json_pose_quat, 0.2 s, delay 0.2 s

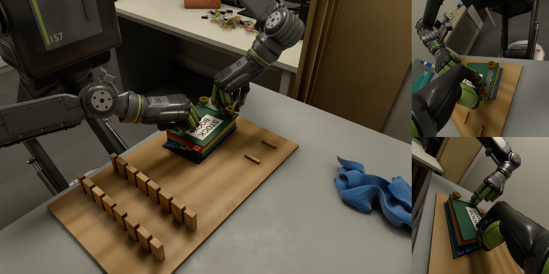R 461 36 861, 22 38 -90, 44 78 44, 0, tips 21 44 80, 17 51 125, 6 44 74, -10 40 67, -23 39 60. L 489 153 875, 1 -1 -100, 65 76 0, 15, tips 14 -30 124, 25 -60 126, 6 -60 125, -10 -42 56, -22 -42 51. Base. Camera 870 -370 1314, -51 58 -64, 75 66 -1
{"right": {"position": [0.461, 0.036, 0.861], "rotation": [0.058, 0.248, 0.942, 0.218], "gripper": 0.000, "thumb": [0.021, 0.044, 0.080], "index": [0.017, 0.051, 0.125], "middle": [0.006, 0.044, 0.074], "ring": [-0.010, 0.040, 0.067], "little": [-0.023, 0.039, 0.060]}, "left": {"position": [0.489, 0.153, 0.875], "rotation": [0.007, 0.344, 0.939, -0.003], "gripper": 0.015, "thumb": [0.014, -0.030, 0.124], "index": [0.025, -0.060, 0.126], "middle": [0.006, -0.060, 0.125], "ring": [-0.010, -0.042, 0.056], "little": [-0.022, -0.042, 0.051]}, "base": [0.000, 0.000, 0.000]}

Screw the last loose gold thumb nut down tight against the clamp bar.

{"right": {"position": [0.462, 0.033, 0.852], "rotation": [0.057, 0.252, 0.943, 0.210], "thumb": [0.021, 0.044, 0.081], "index": [0.017, 0.048, 0.124], "middle": [0.006, 0.044, 0.075]}, "left": {"position": [0.489, 0.155, 0.874], "rotation": [0.001, 0.598, 0.802, 0.003], "gripper": 0.000, "thumb": [0.015, -0.051, 0.116], "index": [0.021, -0.043, 0.120], "middle": [0.005, -0.047, 0.119], "ring": [-0.011, -0.042, 0.056]}}
